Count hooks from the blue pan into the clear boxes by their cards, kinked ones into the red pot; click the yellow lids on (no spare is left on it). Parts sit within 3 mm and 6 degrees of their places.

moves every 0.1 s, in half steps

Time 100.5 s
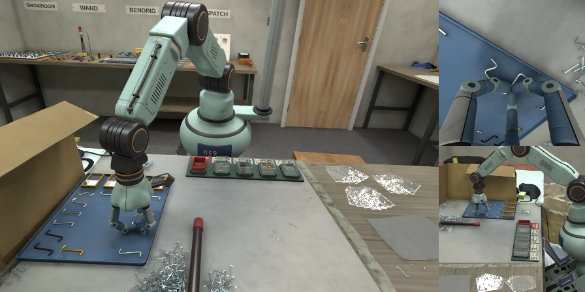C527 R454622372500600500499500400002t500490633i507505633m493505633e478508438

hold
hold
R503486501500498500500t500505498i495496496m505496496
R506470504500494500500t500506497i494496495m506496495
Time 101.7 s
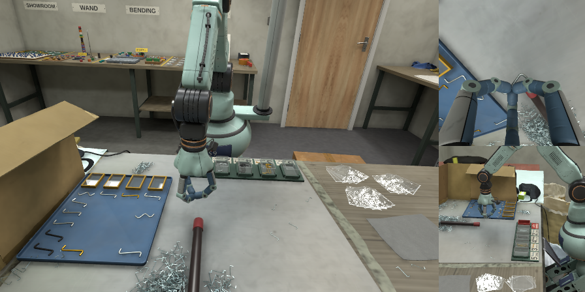C527 R491609390500600499551500414001t500491632i507505633m493505633e496487453

R621494554502454499500
R621494554502456499500
R622494556502454499500
R620496557501454497500
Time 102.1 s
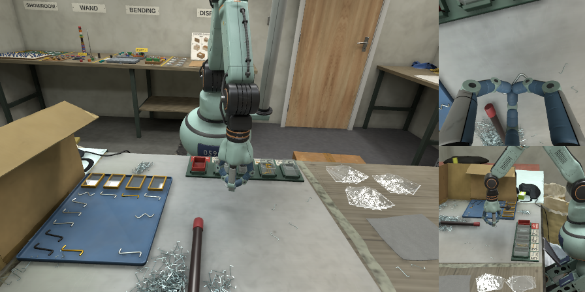C527 R517608402499600500578501437001t500491632i507505633m493505633e506481460

R623494554501454497500
R624494555502454499500
R620496557502456499500
R618496560501454497500
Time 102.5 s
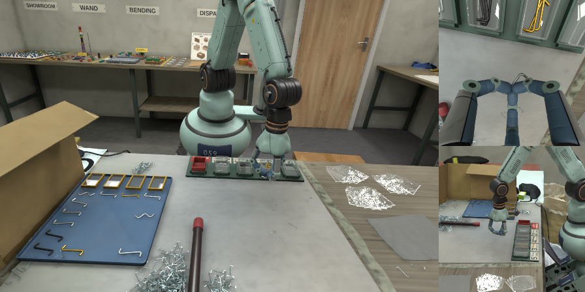C527 R544607415499600500594501467001t500491632i507505633m493505633e516479465

R607498576501454497500
R593504590501454497500
R567512591502458499500
R543520579502468499500
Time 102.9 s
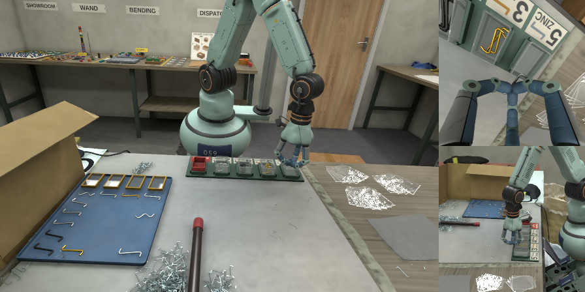C527 R563607431500600500600500497001t500491632i507505633m493505633e523478471

R521528550501482497500
R508532518
R501520502
R499508498500500500500
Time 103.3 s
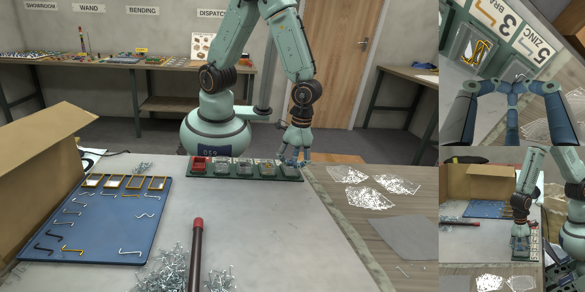C527 R567613440500600500600500509001t500491632i507505633m493505633e527479470

hold
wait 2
Rt500505497i495496495m506496495
Rt500500498i500499497m500499497
Rt500494500i506502499m494502499
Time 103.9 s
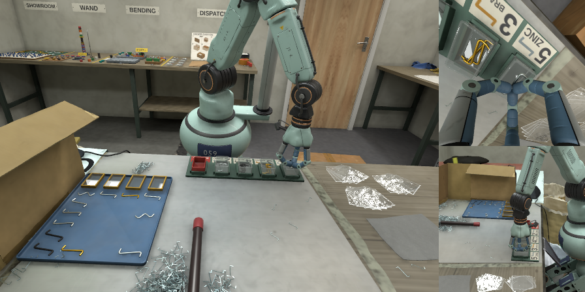C527 R567613440500600500600500509002t500490632i507506632m493505632e527479470

Rt500492501i508503500m492503500
Rt500492501i508503501m492503501
Rt500497500i504502501m496502501
Rt500498500
Rt500499501
Rm499501501
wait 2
Rm499502501
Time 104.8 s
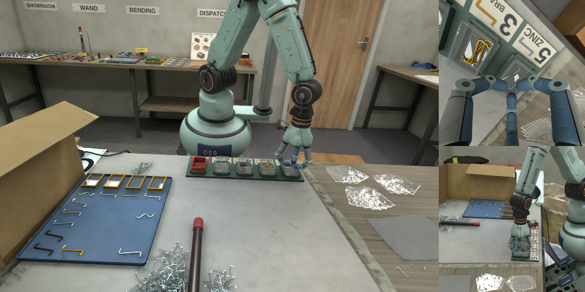C527 R567613440500600500600500509017t500483632i515508632m486508632e527479470

R500490500
R500474500t500500501
R482464495500502500500m499500500
R449466483503508501500m500499499
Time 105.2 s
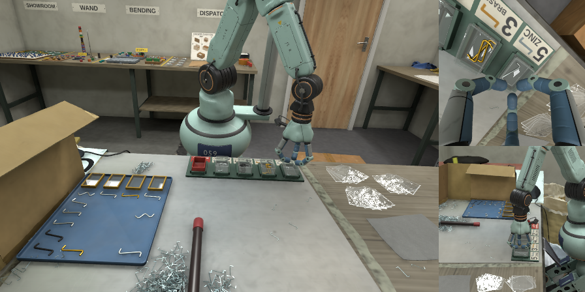C527 R566609440500600500600500509019t500483633i515508632m485509633e524477473

R418478472504514500500
R395492464503520501500t500500499
R385500460503522501500
R382502459503520503500
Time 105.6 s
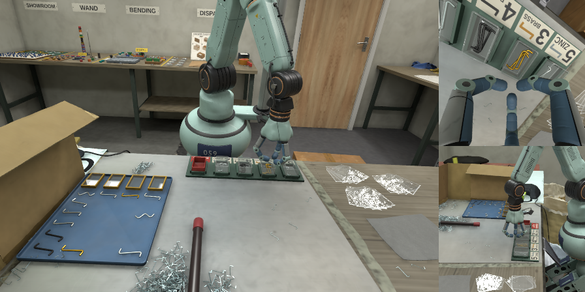C527 R547606433500600502600500497018t500483633i515508632m485508632e513474474

R382504459503520503500
R382504459503522503500
R380502458503522503500
R380502458503520503500
